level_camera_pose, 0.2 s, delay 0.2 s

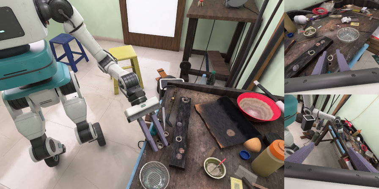R -478 290 292, 82 50 28, 52 -42 -74, 128. L 44 533 290, 41 57 -71, -86 0 -50, 32. Camera 553, -2 69 72, 100 4 0
R380572323582550528552458426128 L511633322541557429414500450032

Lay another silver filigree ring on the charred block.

L511633322541557429414500450004
